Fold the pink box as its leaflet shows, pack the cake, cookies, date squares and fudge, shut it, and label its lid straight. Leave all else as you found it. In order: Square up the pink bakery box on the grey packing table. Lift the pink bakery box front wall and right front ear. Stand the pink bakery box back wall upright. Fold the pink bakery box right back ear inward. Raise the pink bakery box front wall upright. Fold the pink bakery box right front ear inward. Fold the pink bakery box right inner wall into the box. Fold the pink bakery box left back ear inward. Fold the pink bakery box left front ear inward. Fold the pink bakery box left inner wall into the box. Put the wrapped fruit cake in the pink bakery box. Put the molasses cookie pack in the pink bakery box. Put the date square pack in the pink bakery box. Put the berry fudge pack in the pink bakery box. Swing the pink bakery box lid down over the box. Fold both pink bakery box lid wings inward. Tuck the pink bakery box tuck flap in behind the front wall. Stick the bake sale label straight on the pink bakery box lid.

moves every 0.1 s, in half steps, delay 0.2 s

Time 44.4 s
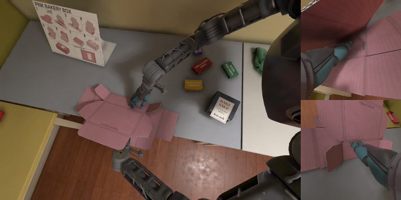C571 R484681314526596512413529459038t555604574i528652585m503662590r482645598e560635377 L454697270496599515516515402030t555396574i526357596m505347602r482355597e529620198

R515530504513498474500i498486517m506485519
R509518502511498476500i498485518m506484519
R504508501511496480500i498484518m506483519
R503502500509496482500i497484517m506483517
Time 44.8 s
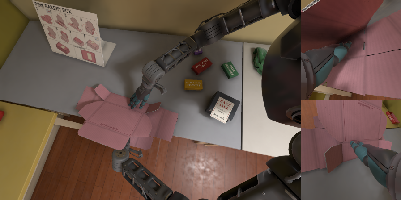C571 R483680314526596512413528459036t555604574i528650588m504660594r482645598e560635377 L454697270496599515516515402030t555396574i526357596m505346602r482355597e529620198

R501496498507498485500i497485515m506483516 Lm500513512
R497488495505498491500i499488510m505484514
R499488502501496498500i500501499m505486511
R507494513494496511500i501508494m504491506
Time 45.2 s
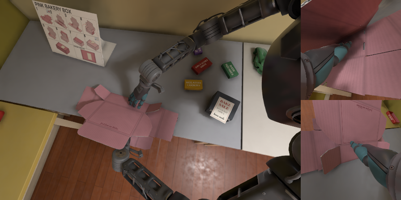C571 R481676313527595513414530459019t555604574i525631608m506645610r482645598e557632375 L454697270496599515516515402030t555396574i526357596m504346602r482355597e529620198

R511500519493496512500i501511491m502495503
R509502512496498505500i501507493m500503498 Lm502513513
Ri501506493m496511492
R501500498500500500500i501505494m495513490
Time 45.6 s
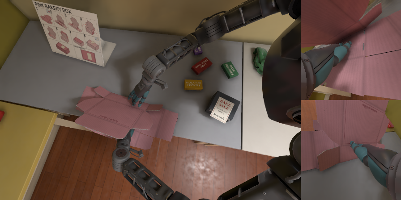C571 R482676316520598510413522457018t555604574i526639602m509636616r482645598e560635380 L454697270497599514516515402030t555396574i526357596m503346601r482355597e529620198

Rm496511491
Ri501503496m498507493
Ri501502498m500505495
R501502498502500497500m500503497 Lm503514513
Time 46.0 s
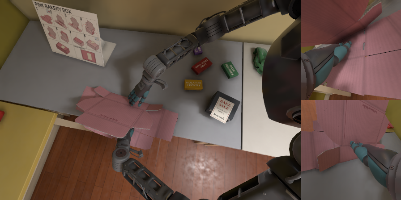C571 R482675316520598510412522457028t555604574i526644596m505650606r482645598e561635380 L454697270497599514516515402030t555396574i526357596m504346601r482355597e529620198

R497504488506500487500i502500500
R493506477511500476500
R496510476513500477500i501498502e458464454
R504514485509502482500m500500499e470470474
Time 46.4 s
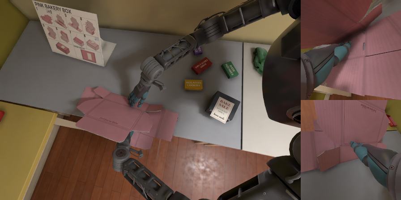C571 R481676314526596512414529458031t555604574i527646594m504654602r482645598e559633378 L454697270496599514516515402030t555396574i526357596m504347602r482355597e529620198

R510524497506500487500i499499502m502501498e485486490
R515532504i500498502m503500499e494496501
R518538506m505500501
R519540508i500498503m505499501
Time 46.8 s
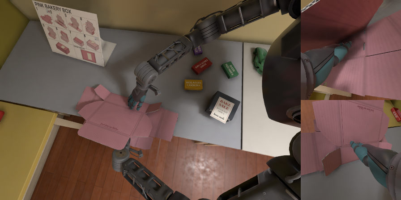C571 R481676312532594515416535460032t555604574i527647593m501655599r482645598e553628374 L454697270496599515516515402030t555396574i526357596m505347602r482355597e529620198

R521542509i500496505m506498503
R521544509i500493509m507496505
R522546507i500491510m506492510
R524548509i500491510m506491511
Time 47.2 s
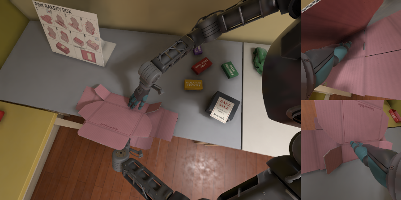C571 R483679313529595514414532459036t555604574i527650589m502660593r482645598e556631377 L454697270496599515516515402030t555396574i526357596m505347602r482355597e529620198

Rm506490513 Lm501513512
R521540506i501489513m506488516
Ri501489515m506486518
Ri501488516 Lm501512512
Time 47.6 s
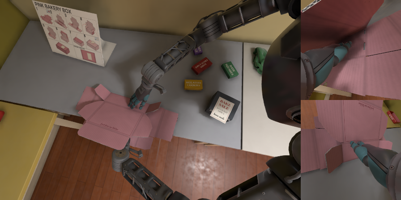C571 R483680313527596512414529459037t555604574i526650587m503662590r482645598e558632379 L454697270496599515516515402030t555396574i526357596m505347602r482355597e529620198

R519536505i501487516m506486518 Lm500512512
R515526504513498477500i501486517m506484519
R509514502511496480500i501484518m506483520
R504506501509496482500i500484517
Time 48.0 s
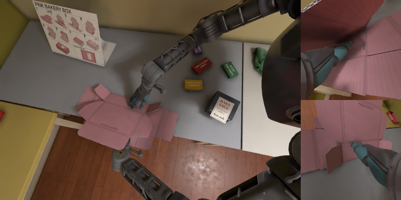C571 R483680313526596512413529460035t555604574i527649590m504660593r482645598e558632379 L454697270496599514516515402030t555396574i526357596m505346602r482355597e529620198

R503498500507496485500i500483516m506483518
R500492497506496489500m505484515
R498488499502496494500i501492507m504486512 Lm501513513
R504492511496496505500i500505496m504491507
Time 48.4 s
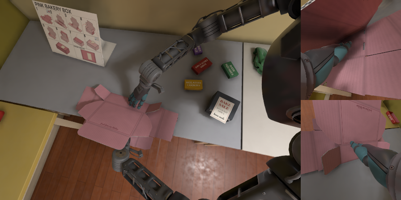C571 R481677313527595513414530459022t555604574i527633607m505650606r482645598e556631378 L454697270496599514516515402030t555396574i526357596m504346602r482355597e529620198

R511500521494496513500i499508493
R510504516494498511500i499510491m501502498
R506502505498498503500m498507494
Ri500505495m496511490
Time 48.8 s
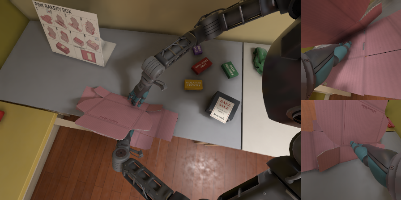C571 R482675316520597510413523457018t555604574i526635605m509639615r482645598e558632382 L454697270497599514516515402030t555396574i526357596m503346602r482355597e529620198

Ri501505494m496510491 Lm502513513
R501502498502500497500i501506494m497508493 Lm502513513
R497504488507500485500 Lm503513513
R493506477511502476500i501504496m499502498 Lm503513512
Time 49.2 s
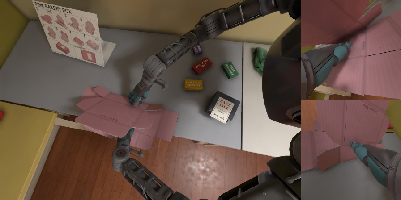C571 R482675316520597510413523457028t555604574i526643598m505652604r482645598e559632383 L454697270497599514516515402030t555396574i526357596m503346601r482355597e529620198

R494506475511502476500i501502497e459466452
R501510486509500482500i501500500e471470472
R510522497i500498502m503501498e486484492 Lm502513512
R516532502m503501498e496496502
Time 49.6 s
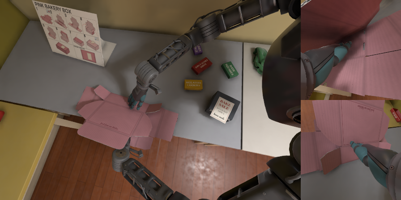C571 R481675312533593516416537460030t555604574i527646594m502652604r482645598e553628375 L454697270496599514516515402030t555396574i526357596m504347602r482355597e529620198

R518536506i501497503m504501498
R519540508i501496505m505496503 Lm502513513
R521542509i501496505m505496503
R524546511m506499499
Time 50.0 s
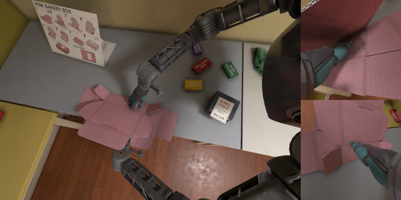C571 R481677312530594515415534459032t555604574i526648591m502654601r482645598e552626377 L454697270496599515516515402030t555396574i526357596m504347602r482355597e529619198

R527550511i501495506m506496503
R525548510i502494507m505496503
R521542506510498477500i502491511m505493507
Ri501489513m505491510
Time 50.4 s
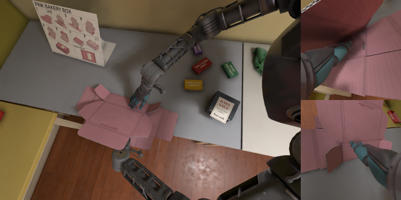C571 R483680313527595513414530459036t555604574i526649589m503660592r482645598e555629380 L454697270496599515516515402030t555396574i526357596m505347602r482355597e529619198

Ri501488515m505488513
R516536505i501487516m505489514 Lm501513512
Ri501486517m505486516
Ri501486516m505489515e494506457
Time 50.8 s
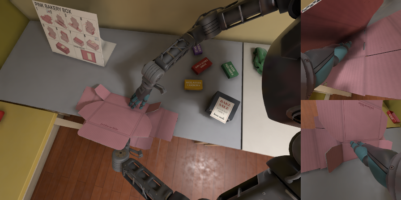C571 R483680314527596512413529459035t555604574i527649589m504660591r482645598e556630381 L454697270496599515516515402030t555396574i526357596m505347602r482355597e529620198

R518536504i501484517m505488515e504522440
Ri500485516m504488515e511526432
Ri501486515m503486516e510522429
R523538503i501485514m503486516e510518429
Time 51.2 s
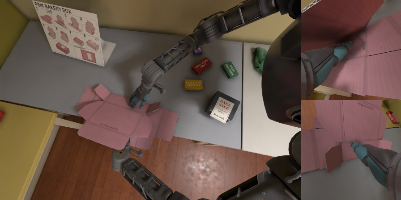C571 R483680314526596512413529459033t555604574i527647593m506659594r482645598e559633378 L454697270496599515516515402030t555396574i526357596m505347602r482355597e529620198

Ri501485514e509514428
Ri501485514m502485516e499504443 Lm500512512
Ri502486512m502486516
Ri503488511m502485516
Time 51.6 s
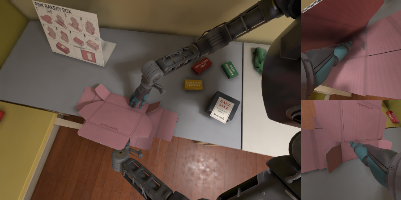C571 R483680314527596512413529460031t555604574i525642598m506657596r482645598e565640368 L454697270496599514516515402030t555396574i526357596m505347602r482355597e529620198

R522538505i504488511m502484517
Ri504489510
Ri505490510m502484517
Ri505491509m502483517
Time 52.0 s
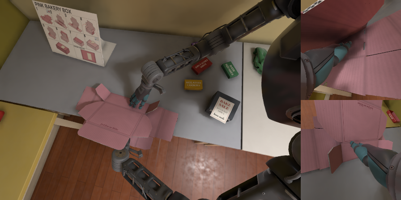C571 R483680314527595513413530460029t555604574i525640600m505656599r482645598e566641366 L454697270496599514516515402030t555396574i526357596m505347602r482355597e529620198

Ri505491508
Ri505490509m502483516
Rm502483516 Lm500513512
R519528502i505492507m502483516
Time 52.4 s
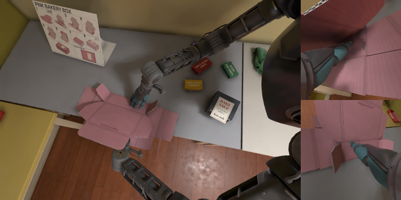C571 R483680314528595513414531460028t555604574i526640601m504655600r482645598e565641366 L454697270496599514516515402030t555396574i526357596m505347602r482355597e529620198

R507510498509496482500e466472491
R497492495507496485500i505494505m503484514e456462501
R489480494504494488500i505497502m504486512e454458507
R491478498500494497500m504491507e470470522
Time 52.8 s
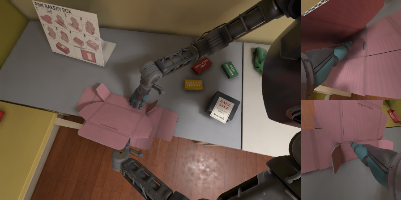C571 R482679313528595514414532460023t555604574i527634606m503649607r482645598e564640366 L454697270496599514516515402030t555396574i526357596m504347602r482355597e529620198

R503490515493496512500i502503497m503499501e502494555
R515504532486498524500i502504496m500509493e539522577
R523512541484498530500i501505496m498513488
R521514542484498530500i500504496m498512488
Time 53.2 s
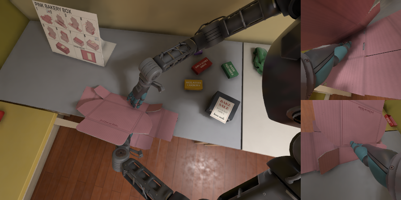C571 R481675315522597511413524457017t555604574i531634606m507639615r482645598e560635373 L454697270497599514516515402030t555396574i526357596m503347602r482355597e529620198

R518518542486498524500i497507492 Lm502513513
R516520538489498520500i496506494
R512516533493498515500i496505495 Lm503513513
R513514528494498511500
